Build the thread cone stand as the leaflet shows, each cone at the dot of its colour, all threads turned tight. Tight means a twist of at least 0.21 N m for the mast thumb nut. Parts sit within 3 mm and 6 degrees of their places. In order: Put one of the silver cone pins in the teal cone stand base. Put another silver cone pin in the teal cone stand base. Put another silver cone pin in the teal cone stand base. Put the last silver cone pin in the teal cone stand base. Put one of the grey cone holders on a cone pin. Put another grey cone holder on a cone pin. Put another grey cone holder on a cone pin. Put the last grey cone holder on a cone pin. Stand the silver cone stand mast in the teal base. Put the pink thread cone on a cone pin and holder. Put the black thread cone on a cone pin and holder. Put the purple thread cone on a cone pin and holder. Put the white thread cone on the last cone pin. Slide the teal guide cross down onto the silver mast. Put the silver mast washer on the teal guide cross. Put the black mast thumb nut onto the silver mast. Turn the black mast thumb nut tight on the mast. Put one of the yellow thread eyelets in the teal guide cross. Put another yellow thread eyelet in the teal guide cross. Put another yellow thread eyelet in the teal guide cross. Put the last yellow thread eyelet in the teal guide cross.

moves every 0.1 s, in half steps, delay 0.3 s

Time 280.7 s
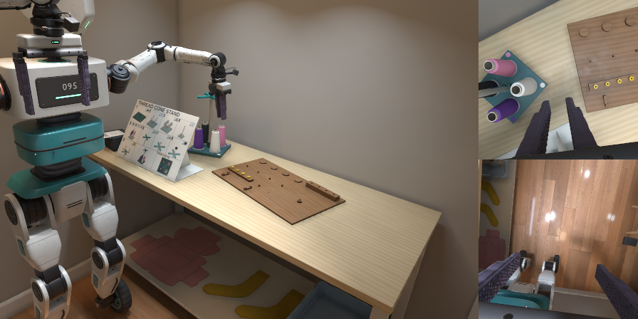C523 R391561465500600500439500421128e317507456 L486618649512599509556501417027e408548670

L538598444502496494500
L536594446
L532586452502498496500
L522568468
L512548484
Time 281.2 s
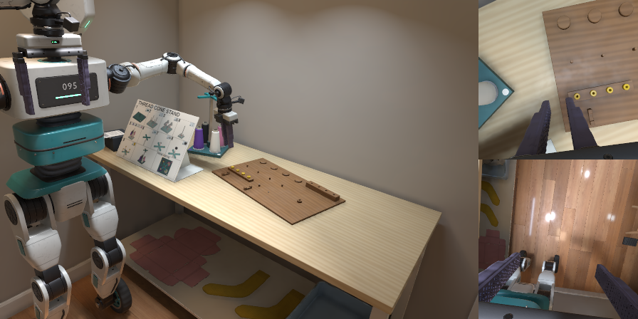C523 R391561465500600500439500421128e317506456 L496646633515598511559500419027e425560663

L504524494
L500508500
hold
hold
L500500500
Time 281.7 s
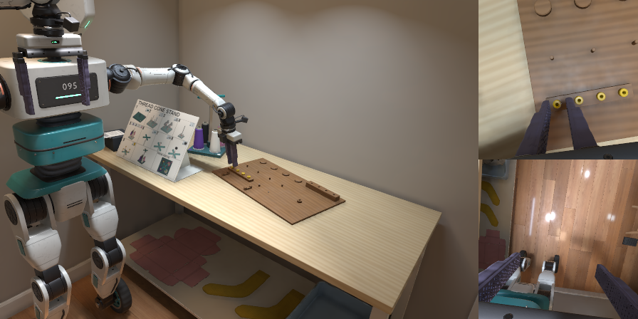C523 R391561465500600500439500421128e317506456 L502663625516598512560500420027e433569657

L500504502
L498506502
L498508502500498500500
L500508502
L500510500
L500510500
